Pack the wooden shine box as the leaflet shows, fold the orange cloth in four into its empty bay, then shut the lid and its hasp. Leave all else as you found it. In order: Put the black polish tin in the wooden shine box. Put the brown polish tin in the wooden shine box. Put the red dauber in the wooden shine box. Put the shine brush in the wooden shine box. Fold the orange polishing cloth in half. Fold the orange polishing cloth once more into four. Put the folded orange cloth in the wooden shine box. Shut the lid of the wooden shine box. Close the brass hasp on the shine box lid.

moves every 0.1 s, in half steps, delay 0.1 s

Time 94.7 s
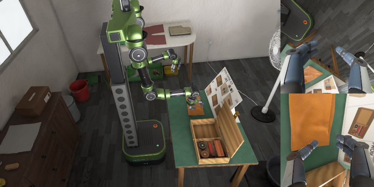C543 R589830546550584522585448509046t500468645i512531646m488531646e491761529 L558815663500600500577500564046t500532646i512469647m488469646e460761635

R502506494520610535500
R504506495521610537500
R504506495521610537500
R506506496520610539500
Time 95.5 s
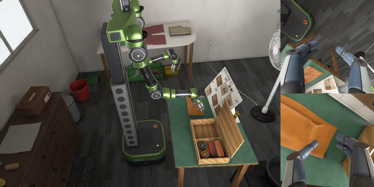C543 R590832543520598495543487411046t500468645i512531646m488531646e502759528 L558815663500600500577500564046t500532646i512469647m488469646e460761635

R502502494515576529500
hold
hold
L497498501
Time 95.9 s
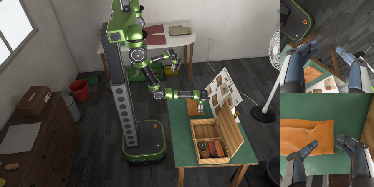C543 R591833543502600498503498400046t500468645i512531646m488531646e506758527 L558815663500600500577500564046t500532646i512469647m488469646e460761635

hold
hold
R496518501500502500500
R492538499
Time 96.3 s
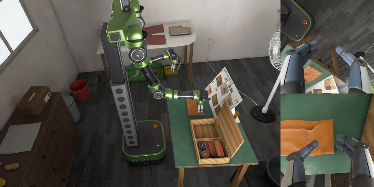C543 R591833543500600500498500400046t500468645i512531646m488531646e506758527 L558815663500600500577500564046t500532646i512469647m488469646e460761635

R490552499500504500500
R490552499498504499500
R492544499
R494534500t500502500i500498500m500498500
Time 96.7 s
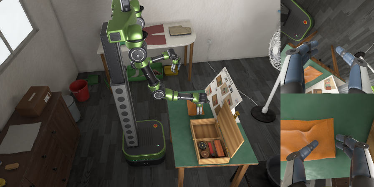C543 R589841543500600499496499400046t500468645i512531646m488531646e506758527 L558815663500600500577500564046t500532646i512469647m488469646e460761635

R497520503t500503500
R498510506i500497500m500497500
R498508506500500500500t500501500i500499500m500499500
R498508506t500504500i500496500m500496500
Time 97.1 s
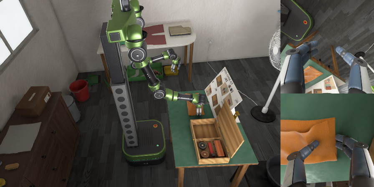C543 R589843543500600499496499400042t500470645i512529646m488529646e507758527 L558815663500600500577500564046t500532646i512469647m488469646e460761635

R498508506t500503501i500496500m500496500
R497506508t500503501i500496500
R497508508t500503501i500496500
R497508508t500503501i500496500m500495500
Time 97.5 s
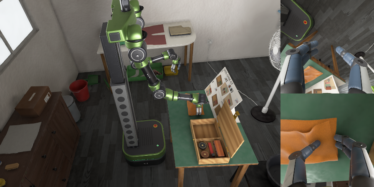C543 R589843544500600500496500400036t500474645i512525646m488529647e507758527 L558815663500600500577500564046t500532646i512469647m488469646e460761635

R497508508t500503501i500496500m500495500
R497508508t500503501i500496500m500491500
R497506508t500504501i500496501m500494500
R497506508t500504500i500496500m500490499
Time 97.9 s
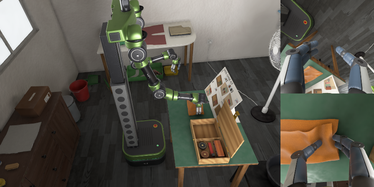C543 R589843546500600500496500400028t500479645i512521646m488526647e508758528 L558815663500600500577500564046t500532646i512469647m488469646e460761635

R499506508t500504500i500495500m500493499
R497504508t500504501i500494500m500494500
R497504508t500503501i500495500m500495500
R497502508t500503501i500495500m500495500
